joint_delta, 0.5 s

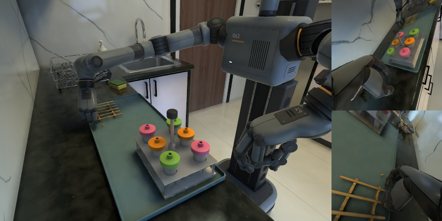R joints 66 41 -53 48 91 -71 -55, 722 -265 22, -1 -21 -98, 39 90 -20, 4, tips 17 32 108, 25 60 109, 6 44 75, -13 41 67. L joints 90 103 -92 114 117 -45 -21, 546 338 159, 0 -1 -100, -75 66 0, 30, tips 16 -23 124, 26 -70 124, 6 -70 124, -13 -40 66. Torso joints 628. Base. Camera 851 462 428, -49 -73 -48, -82 57 -2

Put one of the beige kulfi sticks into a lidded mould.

R496493501490498507493499t500501499i500500500m500500500r500500500 L500500500500500500500501t500500500i500500500m500500500r500500500
